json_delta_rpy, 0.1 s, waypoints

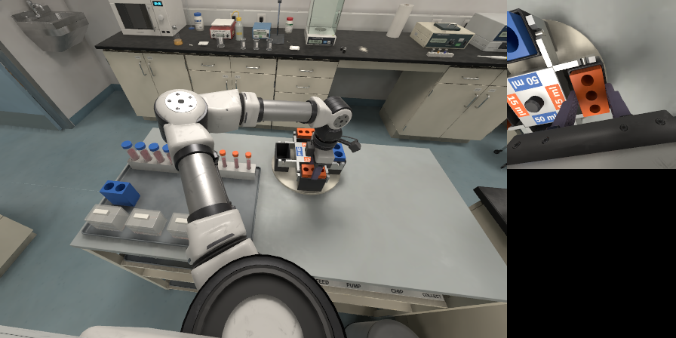R 688 -151 102, 0 0 -100, -100 -4 0, 46. Base. Head 6 50. Camera 246 8 610, 64 7 -77, 11 -99 0

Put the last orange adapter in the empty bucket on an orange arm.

{"arm": {"position": {"x": 0.1, "y": 0.2, "z": -0.6}, "rotation": {"roll": 0.0, "pitch": -0.1, "yaw": 0.0}, "grip": 0.55}, "base": {"forward": 0.0, "left": -0.7, "turn_left": 0.0}, "head": {"pan": -0.2, "tilt": -0.3}}
